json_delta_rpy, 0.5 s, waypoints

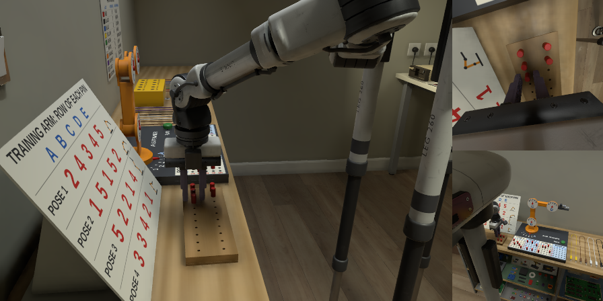R 594 88 39, 0 -1 -100, -100 0 0, 24. Camera 610 815 430, -11 -92 -37, -99 11 1

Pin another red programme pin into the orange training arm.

{"arm": {"position": {"x": -0.1, "y": -0.1, "z": -1.1}, "rotation": {"roll": 0.3, "pitch": -0.2, "yaw": -0.3}, "grip": 0.00}}
